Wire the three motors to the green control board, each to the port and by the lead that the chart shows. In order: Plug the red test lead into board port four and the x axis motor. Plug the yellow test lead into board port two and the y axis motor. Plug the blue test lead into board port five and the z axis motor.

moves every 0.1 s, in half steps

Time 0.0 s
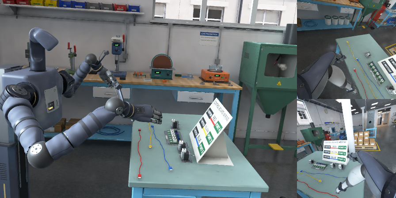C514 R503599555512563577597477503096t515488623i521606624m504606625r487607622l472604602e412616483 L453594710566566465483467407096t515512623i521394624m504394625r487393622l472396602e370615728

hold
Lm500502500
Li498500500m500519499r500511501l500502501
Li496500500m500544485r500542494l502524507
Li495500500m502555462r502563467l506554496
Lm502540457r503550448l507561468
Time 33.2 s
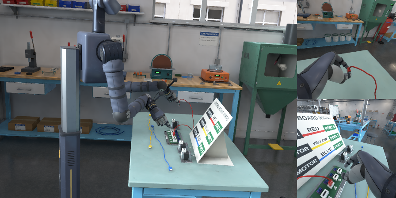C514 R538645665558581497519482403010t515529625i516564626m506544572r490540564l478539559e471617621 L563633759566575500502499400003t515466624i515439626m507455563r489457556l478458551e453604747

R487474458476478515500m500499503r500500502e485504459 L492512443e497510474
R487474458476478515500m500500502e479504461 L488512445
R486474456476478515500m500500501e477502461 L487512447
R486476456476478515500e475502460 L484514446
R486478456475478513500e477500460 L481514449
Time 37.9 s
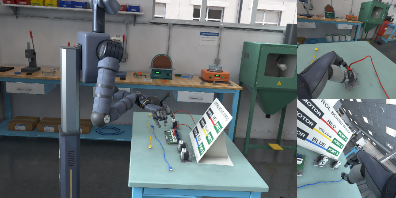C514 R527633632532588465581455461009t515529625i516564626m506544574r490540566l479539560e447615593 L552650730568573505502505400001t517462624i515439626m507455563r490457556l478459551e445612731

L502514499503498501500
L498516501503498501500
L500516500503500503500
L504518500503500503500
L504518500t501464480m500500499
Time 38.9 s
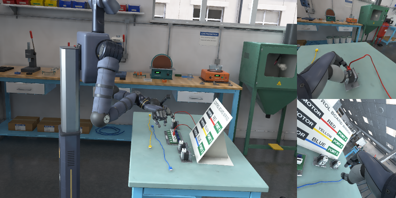C514 R527633632532588465581455461009t515529625i516564626m506544574r490540566l479539560e447615593 L552652730568573509503510401000t518461623i515437626m507455562r490457556l478459551e446612729

L501518502
L501508504494500502500i509544474
L501506504492500501500
L501502504490500502500
L501502504
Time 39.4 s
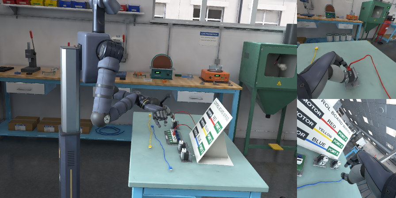C514 R527633632532588465581455461009t515529625i516564626m506544574r490540566l479539560e447615593 L552652730568573505503504400001t516462624i516438626m507455562r490457556l478459551e445612730

Lt501465481
hold
hold
L500508500506500498500
L501510497514500497500e510498498
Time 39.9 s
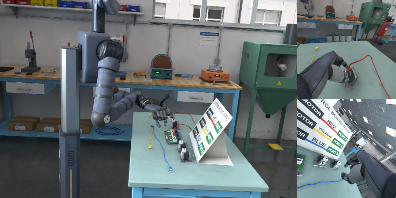C514 R527633632532588465581455461009t515529625i516564626m506544574r490540566l479539560e447615593 L552652730569572507503507400000t516462624i516438626m507455562r490457556l478459551e445612730

L499514498513500500500
L497514499509500501500
L500516500
L503516501
hold
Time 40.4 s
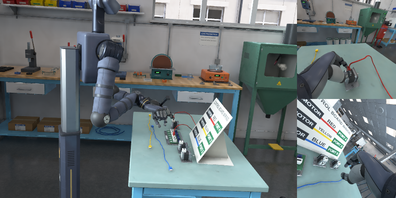C514 R527633632532588465581455461009t515529625i516564626m506544574r490540566l479539560e447615593 L552652729569571512503513401000t516462623i516438626m507455562r490457556l478459551e446612729

L501514502
L501508504495500504500
L501502504492500503500t500466481
L501502504494500500500
hold
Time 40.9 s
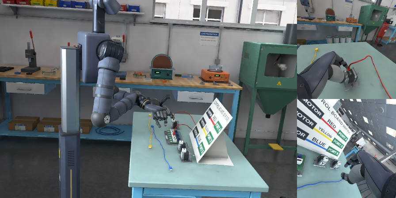C514 R527633632532588465581456461009t515529625i516564626m506544574r490540566l479539560e447615593 L552652730569572508503509400000t515462623i516438626m507455562r490457556l478459551e446612730

hold
L499500503
L499496503
L501496502
hold
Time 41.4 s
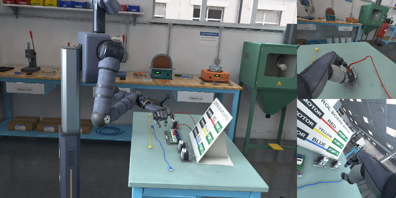C514 R528633632532588465581456461009t515529625i516564626m506544574r490540566l479539560e447615593 L552652730569572508503509400001t514462623i516438626m507455562r490457556l478459551e445612730

hold
Lt502473488i507535483
L500498500500500500500t500490497i502513496
Lt500501500i500499500
Lt500501500i500497500
L497496499t500502500i500497500
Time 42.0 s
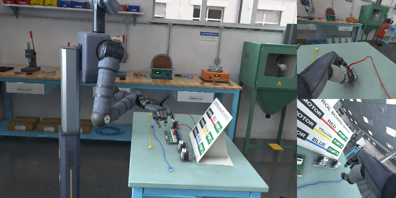C514 R527633632532588465581456461009t515529625i516564626m506544574r490540566l479539560e447615593 L552651730569572508503508400004t514465624i515436626m507455562r490457556l478459551e446612730

L491492499t500503499i500496499
L479484501t501509500i500494500m500501505r500502503l501501504
L470476505t501508500i500497499m500501506r500502506l501501503
L459470515501502504500i499500500m500500507r500502506l501502506
L447468530504502505500i500502500m500500506r500500502l500501503
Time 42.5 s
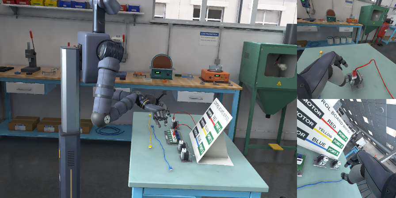C514 R527633632532588465581456461009t515529625i516564626m506544574r490540566l479539560e447615593 L544645732567573508502509400015t515473624i515431625m507456569r490460562l478461556e439614733

L439470548505504507500m499500505r500500502l500500503e445504554
L433474561506506511500m499501504r500500502l501500502e441498566
L431478568507508514500m500500502l501500502e438492568
L430480571508508516500r500500502e438486568
L429482569511508517500m500500501r500500502l500500501e438480570
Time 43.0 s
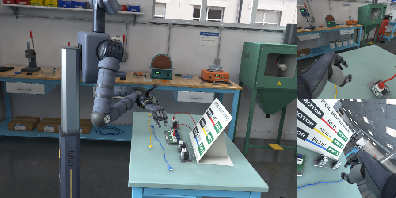C514 R527633633532588465581456461009t515529625i516564626m506544574r490540566l479539560e447615593 L525639749559580509494516401014t515474624i515432626m506456574r490459565l479461559e423613750

L429484569511510517500e436472568
L430484571510510516500e435466567
L428486571508508516500e435460567
L428488571508508516500e435452567
L428488571510508516500e434442565
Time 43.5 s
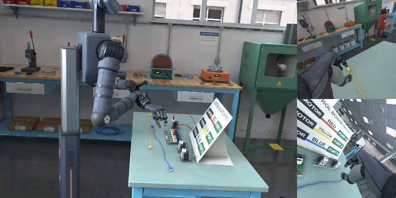C514 R527633632532588465581456461009t515529625i516564626m506544574r490540566l479539560e447615593 L504635769547588512482523404014t515474624i515432626m506457574r490459566l478461559e405603769

L429488569510508516500e435432562
L429488569508508516500e439424561
L428490571508508516500e440414558
L428492571510508516500e446404556
L429492569510508516500e455392553
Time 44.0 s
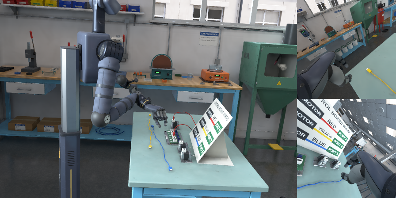C514 R527633632532588465581456461009t515529625i516564626m506544574r490540566l479539560e447615593 L484633788535592517471528408014t515474624i515432626m506457574r490459566l478461559e388580785

L429494569508508516500e465382549
L429496569509508518500e483374547
L429498569511510517500
L430498571511510519500
L431500568512510521500
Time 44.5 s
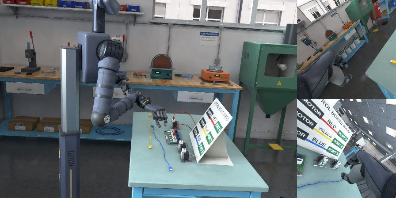C514 R527633632532588465581455461009t515529625i516564626m506544574r490540566l479539560e447615593 L464632808521595523458530414014t515474624i515432626m506457574r490459566l478461559e386545798

L439502561512510521500
L447504552511510519500
L461504538507508514500
L475502524505504509500
L489500510
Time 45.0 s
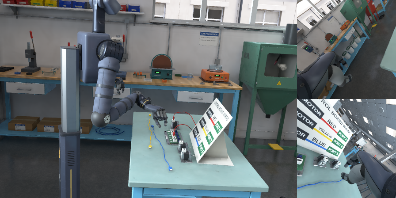C514 R527633632532588465581455461009t515529625i516564626m506544574r490540566l479539560e447615593 L453633819510595529448530420014t515474624i515432626m506457574r490459566l478461559e393528800

L496500501501500502500
hold
hold
B500500499
B500500492
B500500477
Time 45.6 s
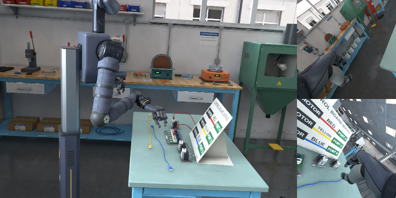C514 R527633631531588464580455460009t515529625i516564626m506544574r490540566l479539560e446615593 L455633818510595529447530421014t515474624i515432626m506457574r490459566l478461559e394528800

R499500498 L502498499 B499500461
L506498498 B499500448
B499500438
R501500497 B499500432
R499500498 B499500431
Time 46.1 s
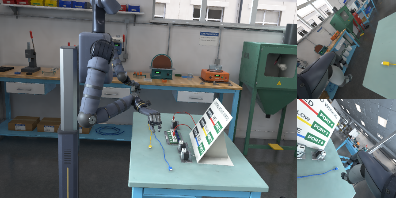C514 R517633607522588458569456443009t515529625i516564626m506544574r490540566l479539560e431615588 L488633806516595526431530435014t515474624i515432626m506457574r490459566l478461559e422528802

R499500498 L500500500 B499500434
B499500441
R500500500 B499500451
B499500464
L498500501 B500500480
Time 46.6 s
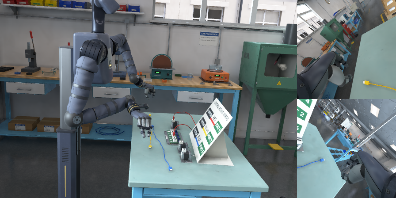C514 R504633590514588455558456431009t515529625i516564626m506544574r490540566l479539560e415615587 L514633790521595523420530449014t515474624i515432626m506457574r490459566l478461559e450528798

L497500503
R501498504 L497500503
hold
hold
hold
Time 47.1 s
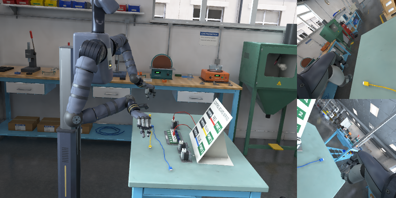C514 R504633590514588455557455431009t515529625i516564626m506544574r490540566l479539560e415615587 L514633790521595523419530449014t515474624i515432626m506457574r490459566l478461559e452528798

R501498504499498503500t500498500i499503500 L499502498503502503500
R502494512496494508500t500497500i499504500 L500506500507504506500
R505492524490486514500 L502512499512506508500
R508494538486482520500 L504516499517510511500
R510498552484478525500 L501522497523514515500
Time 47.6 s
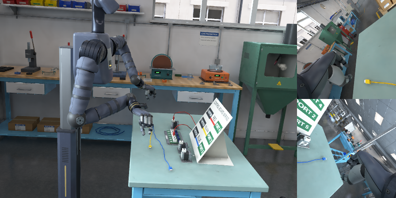C514 R506631596509586449570458442014t515526625i515567626m506544574r490540566l479539560e418616589 L514635790515594532414529458014t515474624i515432626m506457574r490459566l478461559e450533799

R513504564483474530500 L503528497526516518500
R514516572481472530500 L503534497526516518500
R513526576481472530500e539508530 L503536497528516519500
R514534578483472530500 L503538497528518519500
R515540575483474530500 L505540496528518519500
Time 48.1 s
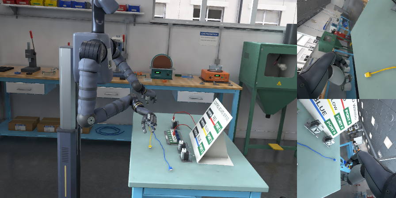C514 R509637616500576436592474470014t515526625i515567626m506544574r490540566l479539560e428619598 L514645791505584554404520478014t515474624i515432626m506457574r490459566l478461559e440554798

R514548574483474528500 L502542495528518519500
R514554572484474527500 L502542495528518519500
R512558568486474526500 L501540497527516520500
R511562564486476524500e532498535 L501538497526514518500
R509558554490482519500e542496521 L501532497522514513500
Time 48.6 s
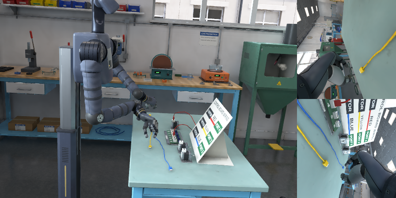C514 R512652635499565424600495494014t515526625i515567626m506544574r490540566l479539560e437619610 L515656790501568573400505496014t515474624i515432626m506457574r490459566l478461559e438572792

R506550540495488515500e548494508 L501528497517512511500
R503536525496494508500e537496501 L501520497512506508500
R501522515499498503500e523498500 L501512497506504504500
R500510506e516498496 L500506500
R501502502e512498493 L498502501
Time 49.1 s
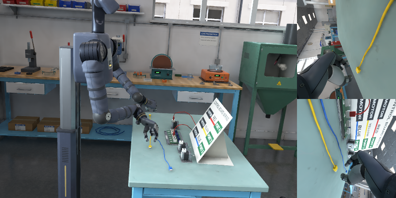C514 R513659640499563422600500498014t515526625i515567626m506544574r490540566l479539560e446618611 L515659790501563578400500502014t515474624i515432626m506457574r490459566l478461559e438577789

hold
hold
hold
R499506498 L497504499
R497512499 L495512498
R497520497500498500500 L493520498500498500500
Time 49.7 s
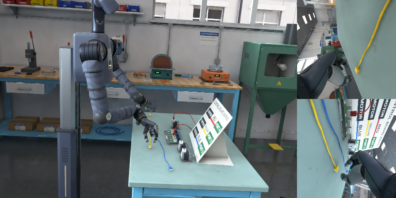C514 R513661639499563422600500498014t515526625i515567626m506544574r490540566l479539560e446618610 L515661790501563578400500502014t515474624i515432626m506457574r490459566l478461559e438578788

R497526497 L493524498
R497528497 L497526497
R497526499 L497524499
R500520500e506498500 L500520500
R500512500e511498496 L500514500
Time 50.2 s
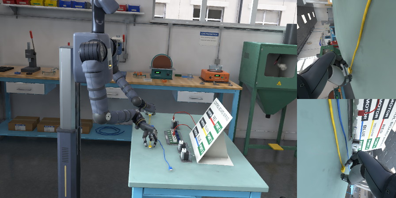C514 R512667639499563422600500499014t515526625i515567626m506544574r490540566l479539560e446618611 L514667790501563578400500501014t515474624i515432626m506457574r490459566l478461559e437583785

R500506500e507498495
hold
hold
Rt501506500i501494500 Lt500497501i500506500
L500502500
Rt501506500i501493500 Lt500496500i500506499
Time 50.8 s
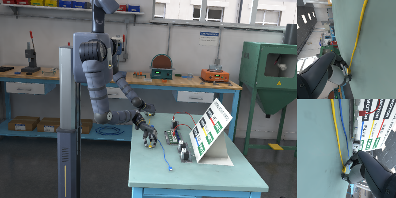C514 R513668639500563422600500499009t515530625i515565626m506544574r490540566l479539560e447617610 L514668790501563578400500501010t515472625i515436626m506457574r490459566l478461559e437583785

Rt500505500i501492500 Lt501494500i501507500
Rt500505500i501492500
R499502498t500501500i501494499 Lt501495500i501506500
R499502498501500502500t501507497i502490496r500500499l500500499 Lt501496499i501506498
Rt502514495i503484494m500500497r500500497l501500497 Lt501490497i502512496m500500498r500500498l501500499
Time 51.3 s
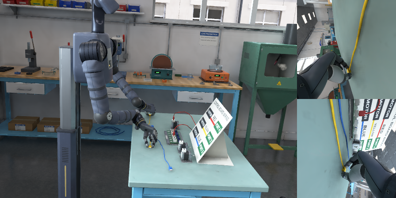C514 R513668639500563422600500499004t515532625i516560626m506544574r490540566l478539559e447617610 L514668790501563578400501501004t515468625i516440626m506457574r490459566l478461559e437583785

Rt502519493i503481492 Lt502484494i503517493m500500497r500500497l501500497
Ri503482493m500500497r500500497l501501497 Lt502482494i503518493m500500497
Ri503482493m500500497r500500497l501500497 Lt501482494i503519493m500500497r500500497l501500497
Rm500500497r500500497l500500498 Lm500500497r500500497
Rt502517494m500500497r500500497l500500498 Lt502482494m500500497l500500498
